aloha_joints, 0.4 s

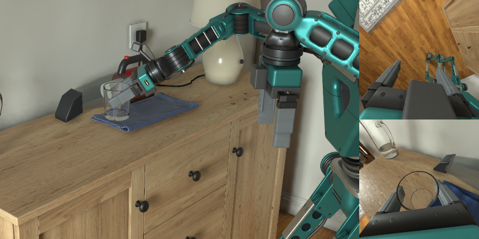R joints 96 49 -110 94 -144 46 78, 653 -263 112, 83 -4 -56, -5 -100 0, 82. L joints 135 70 -106 92 -73 116 -156, 389 413 296, 0 0 -100, 0 -100 0, 94. Torso joints 121. Camera 687 1356 696, -13 -92 -37, -99 12 4
[2.357, 1.213, -1.853, 1.608, -1.274, 2.016, -2.718, 1.00, 1.678, 0.847, -1.915, 1.645, -2.518, 0.806, 1.369, 0.87, 0.121]

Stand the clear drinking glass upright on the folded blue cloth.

[2.356, 1.217, -1.853, 1.612, -1.275, 2.014, -2.718, 1.00, 1.690, 1.108, -1.934, 1.831, -2.589, 0.859, 1.400, 0.76, 0.122]
